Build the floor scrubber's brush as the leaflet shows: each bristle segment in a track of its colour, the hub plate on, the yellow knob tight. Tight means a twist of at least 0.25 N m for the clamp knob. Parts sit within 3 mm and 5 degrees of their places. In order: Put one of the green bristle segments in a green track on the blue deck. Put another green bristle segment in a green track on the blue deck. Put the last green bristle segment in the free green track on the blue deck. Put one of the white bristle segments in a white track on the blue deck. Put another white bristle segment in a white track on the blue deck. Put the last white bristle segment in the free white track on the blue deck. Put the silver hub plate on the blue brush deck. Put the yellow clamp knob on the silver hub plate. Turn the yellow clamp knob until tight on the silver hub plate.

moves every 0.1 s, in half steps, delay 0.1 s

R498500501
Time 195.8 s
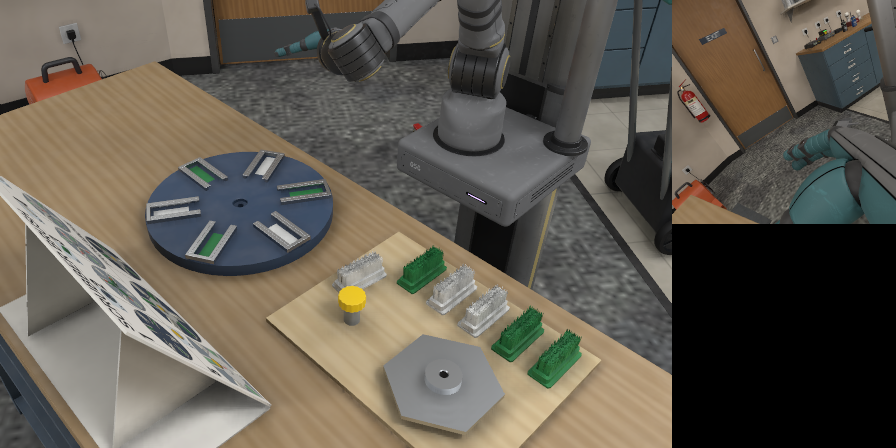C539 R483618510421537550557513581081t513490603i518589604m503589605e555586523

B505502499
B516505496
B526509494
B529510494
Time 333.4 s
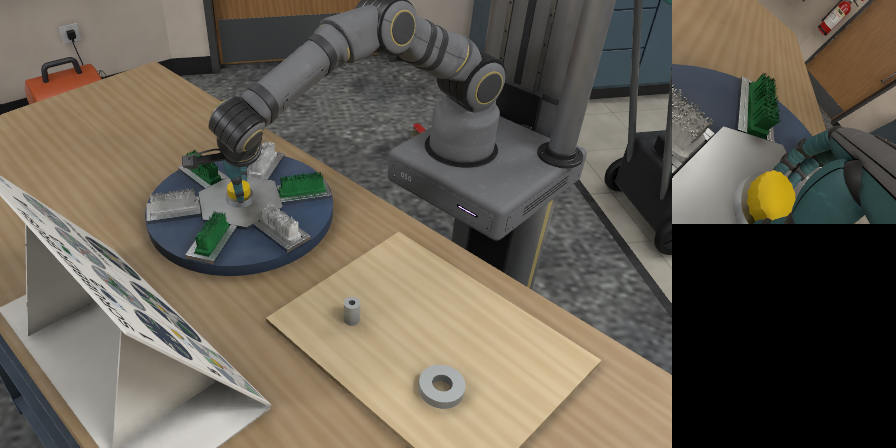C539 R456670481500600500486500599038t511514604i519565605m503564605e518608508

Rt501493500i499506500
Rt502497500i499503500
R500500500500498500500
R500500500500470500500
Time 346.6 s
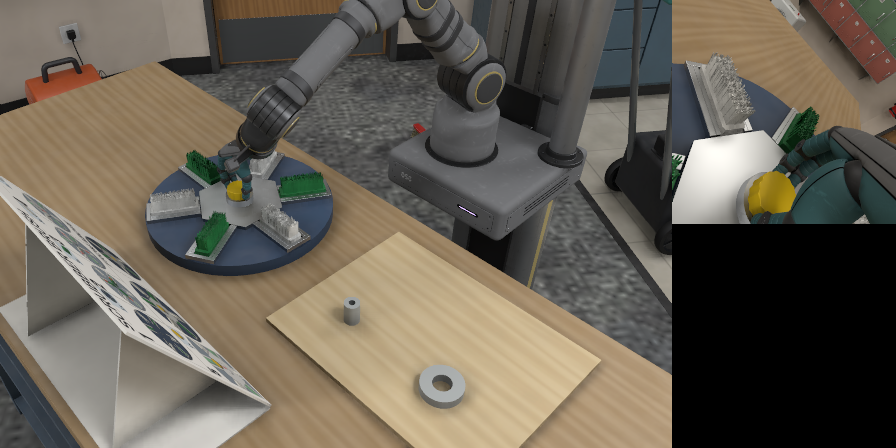C539 R455670481500600499450501586032t513517604i518562605m503561605e524599512

R503500500503586500500t502520495i499488497
Rt502523494i499486497m500494498
Rt503525493i499485496m500493498
Rt503528491i499483495m500492497
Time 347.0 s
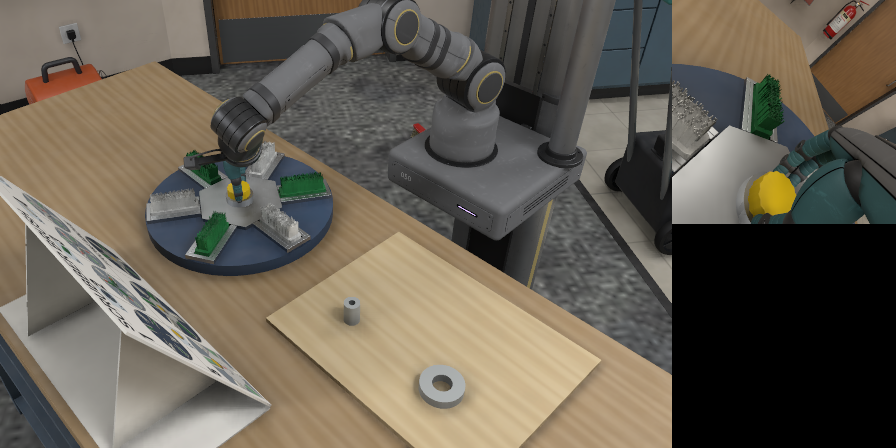C539 R455670481500600500484500599033t513517604i518562605m503561605e519606507

Ri499482495
hold
Rt501517496i499489498m501495499
Rt500503500i499498500m500499500
Rt500499500i500501500m500501500
Rt500499500i500501500m500501500
Rt500499500i500502500m500502500
Rt500498500i500502500m500503500
Rt499493500i499507500m500507500
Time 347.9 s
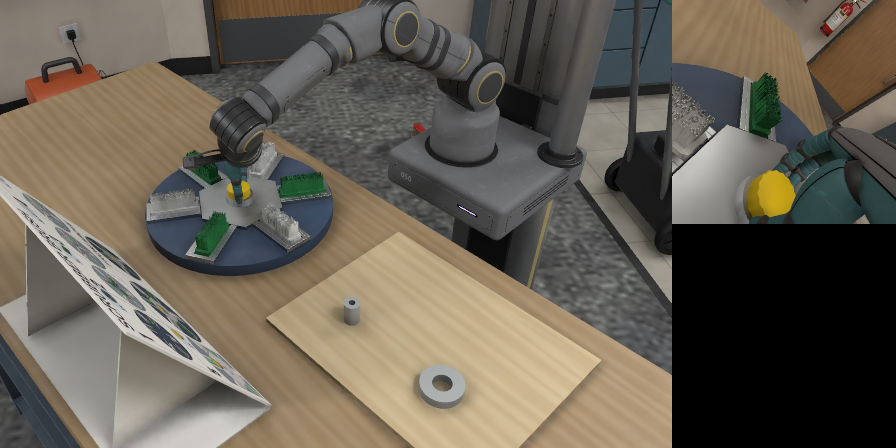C539 R456670481500600500485500599037t514514605i519564606m503563605e519607507

hold
hold
hold
R498498501500484500500
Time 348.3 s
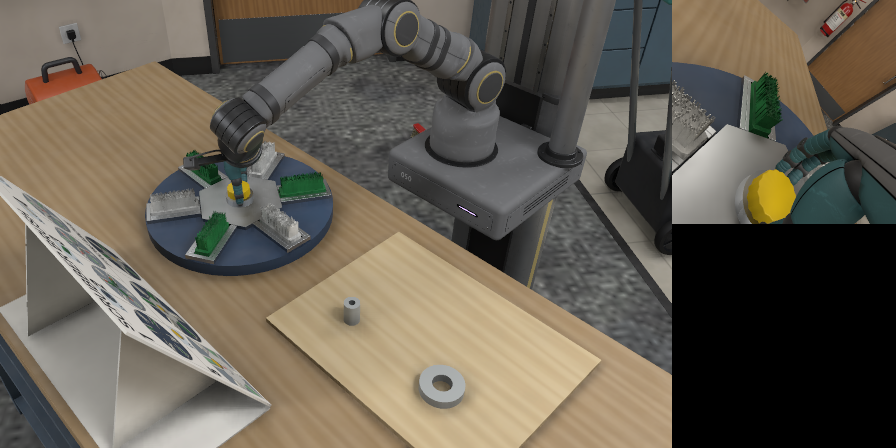C539 R456670481500600500485500599050t513508605i518571606m503570605e519607507

R498498501500444500500m500501500
R498498501499404498500
R501500502499374498500
R501500502500362500500t500501500e563418575
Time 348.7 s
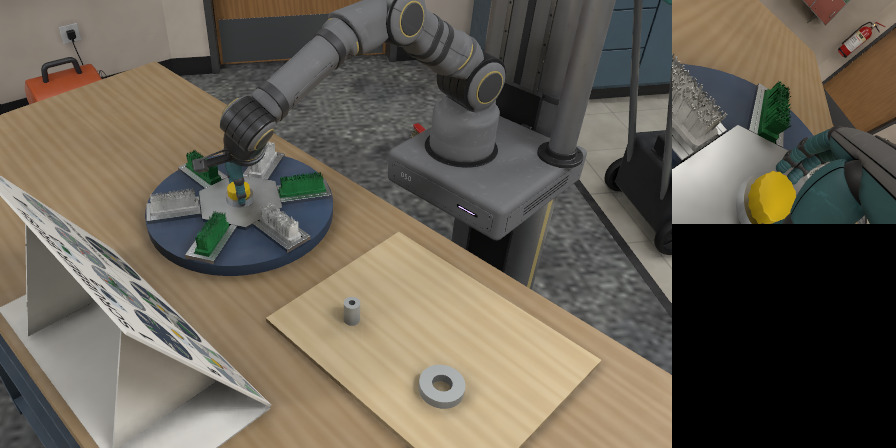C539 R455670481500600500463500593051t513507605i518571606m503570605e522602509

R503500500500358500500
R503498500500356500500
R503498500500356500500
R503498500499358498500
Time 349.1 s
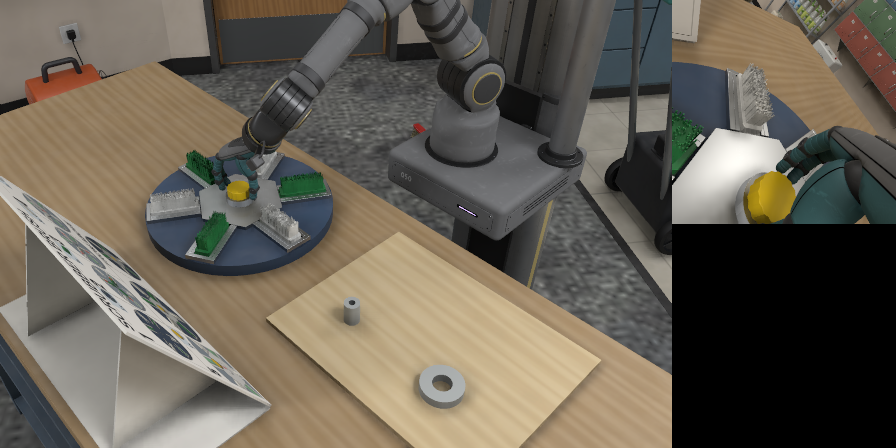C539 R456670481501600500406501533050t513508605i518571606m503571605e534588524

R501500502499364498500
R498500501498370501500e478502591
R496500501497370502500
R494496499496368501500i500499500
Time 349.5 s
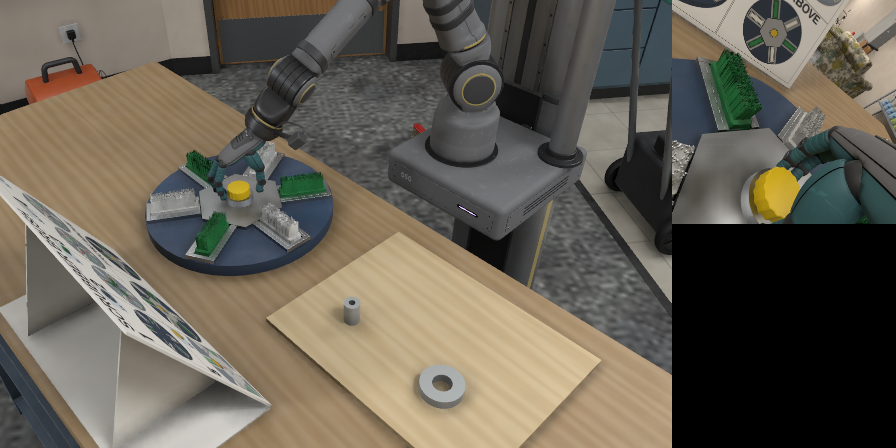C539 R457671481502600502405503468050t513508605i518571606m503571605e535586532

R492488499493364500500
R491482502493360500500
R492484503492358499500
R494490505493356498500
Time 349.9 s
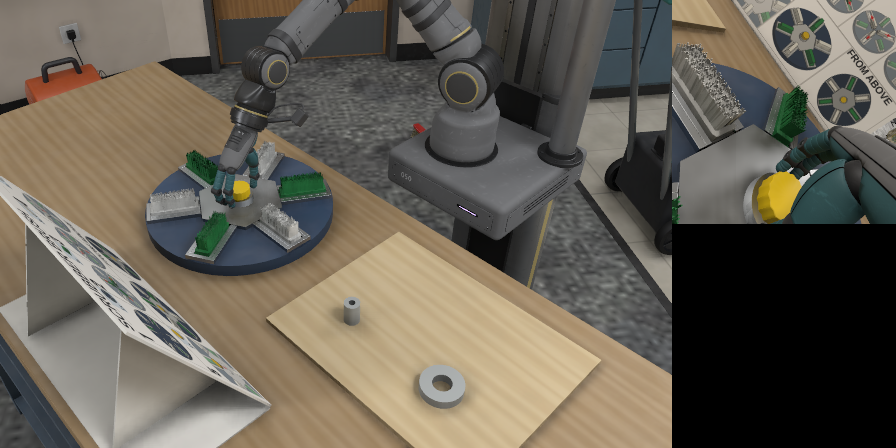C539 R457671480500600503451503413050t513508605i518570606m503571605e521598553

R495496504495356496500
R497500502496360495500
R500504503496394495500
hold
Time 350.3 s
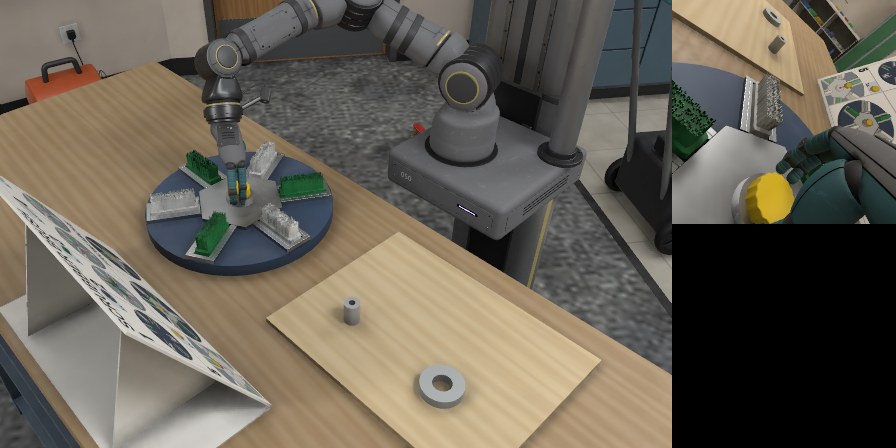C539 R455669481498600501534501406050t513508605i518570606m503571605e504621552

hold
hold
hold
hold
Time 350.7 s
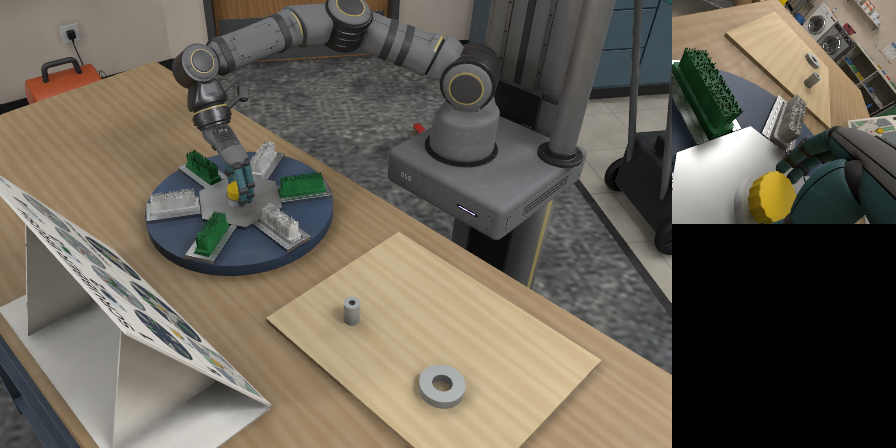C539 R456670481500600500551500414050t513508605i518570606m503571605e502623549

Rt500502500i500499500m501498500
Rt500505500i500496500m501495500
Rm500495500
Rt500504500i500496500m500495500
Rt500504500i500495500m500495500
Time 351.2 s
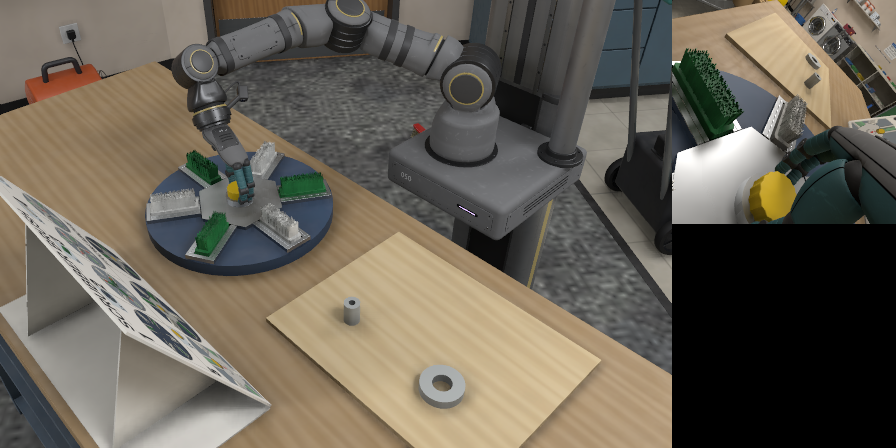C539 R456670481500600500551500414043t513512605i518567606m504567605e502624549

Rt500504500i500495500m500495500
Rt500504500i500494500m500495500
Rt500504499i500496499m500499500
Rt501520495i500487496m500494498
Rt503534488i499478493m500489496
Rt503536486i499476492m500487496
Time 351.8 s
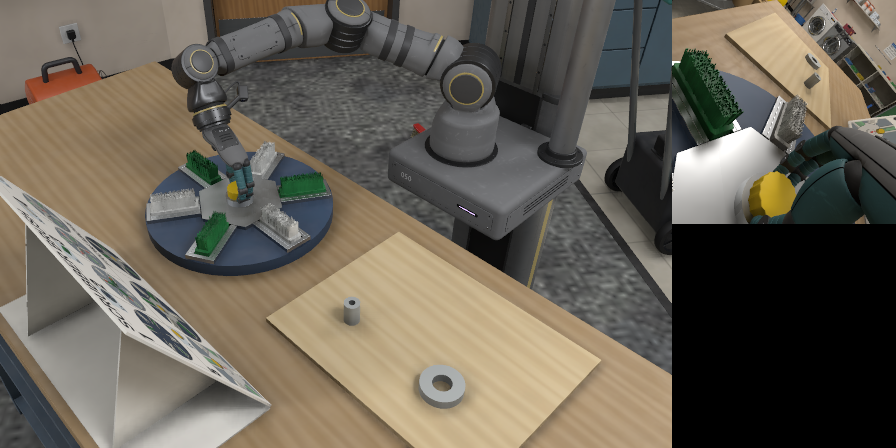C539 R456670481500600500550500414033t513517604i518561605m503563605e502624549

Rt502528491i499481495m501490497
R500500500500504500500t502526492i499482495
R499500498501538502500
R499500498501582502500t502530490i499479494m501489497e539452566
R500500500501620502500t502526492i499482495m500490497
R500498500500638500500t502528490i499481494
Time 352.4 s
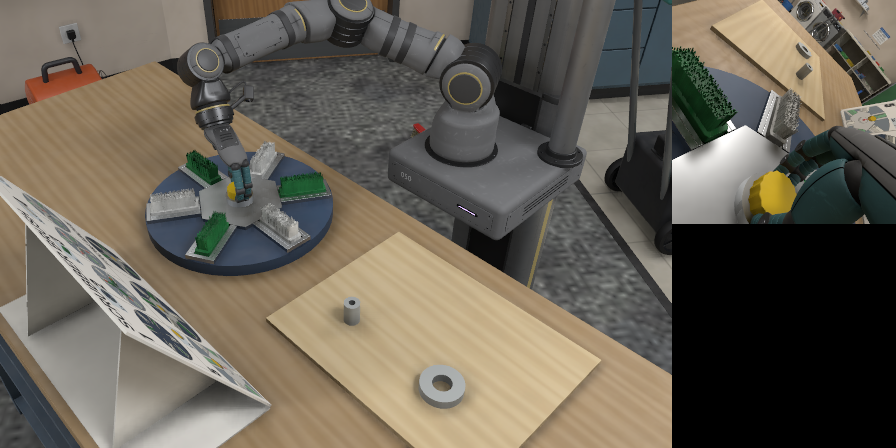C539 R456670481500600500536501407032t513517604i518561605m504561605e504621553

R500500500499644498500t502532488i499478493m500490497
R500502500500644500500t503535486i499476492m501489496
R500504500500640500500t504537484i498475491m501488496
R501504502498634501500
